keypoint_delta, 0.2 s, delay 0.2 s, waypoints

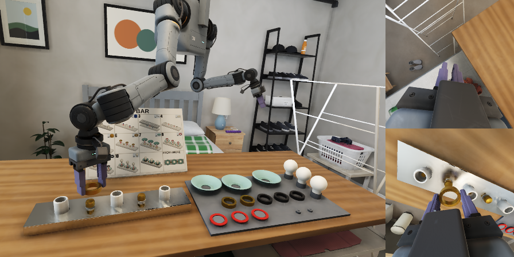R -266 342 565, 0 100 1, 61 0 80, 51. L 460 176 1369, 49 87 -7, -43 17 -89, 14. Base. Camera 446, 2 26 97, 100 -8 0

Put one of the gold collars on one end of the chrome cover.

R420505486526500492474500504 L499501500503499500503499500 B500500500
